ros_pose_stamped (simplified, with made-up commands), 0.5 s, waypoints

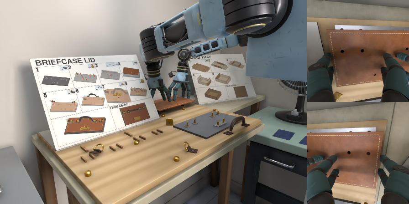R 577 -154 54, 0 17 -99, 0 -99 -17, 95, tips 18 -55 131, 19 56 131, -19 56 131, -19 -55 131. L 577 1 54, 1 -14 -99, 0 -99 14, 112, tips 19 66 131, 19 -67 131, -19 -67 131, -19 66 131. Base. Camera -135 660 314, 72 -64 -26, -67 -74 -1
right_pose: {position: {x: 0.5772, y: -0.1536, z: 0.0541}, orientation: {x: -0.996, y: 0.001, z: -0.001, w: 0.086}}
right_gripper: {position: 0.0949}
right_thumb: {thumb_x: 0.0185, thumb_y: -0.0552, thumb_z: 0.1309}
right_index: {index_x: 0.0186, index_y: 0.0558, index_z: 0.1311}
right_middle: {middle_x: -0.0186, middle_y: 0.0559, middle_z: 0.1310}
right_ring: {ring_x: -0.0186, ring_y: -0.0551, ring_z: 0.1311}
left_pose: {position: {x: 0.5770, y: 0.0012, z: 0.0541}, orientation: {x: 0.997, y: -0.001, z: 0.003, w: 0.073}}
left_gripper: {position: 0.1117}
left_thumb: {thumb_x: 0.0186, thumb_y: 0.0658, thumb_z: 0.1314}
left_index: {index_x: 0.0186, index_y: -0.0669, index_z: 0.1306}
left_middle: {middle_x: -0.0186, middle_y: -0.0670, middle_z: 0.1308}
left_ring: {ring_x: -0.0186, ring_y: 0.0658, ring_z: 0.1309}
base: {forward: 0.0000, left: 0.0000, turn_left: 0.000}

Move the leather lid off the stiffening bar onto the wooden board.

right_pose: {position: {x: 0.5772, y: -0.1501, z: 0.0541}, orientation: {x: -0.996, y: 0.002, z: -0.002, w: 0.087}}
right_gripper: {position: 0.0812}
right_thumb: {thumb_x: 0.0185, thumb_y: -0.0559, thumb_z: 0.1309}
right_index: {index_x: 0.0186, index_y: 0.0523, index_z: 0.1315}
right_middle: {middle_x: -0.0186, middle_y: 0.0524, middle_z: 0.1314}
right_ring: {ring_x: -0.0186, ring_y: -0.0549, ring_z: 0.1315}
left_pose: {position: {x: 0.5775, y: -0.0026, z: 0.0541}, orientation: {x: 0.997, y: -0.001, z: 0.003, w: 0.073}}
left_gripper: {position: 0.1030}
left_thumb: {thumb_x: 0.0186, thumb_y: 0.0660, thumb_z: 0.1313}
left_index: {index_x: 0.0186, index_y: -0.0637, index_z: 0.1320}
left_middle: {middle_x: -0.0186, middle_y: -0.0643, middle_z: 0.1312}
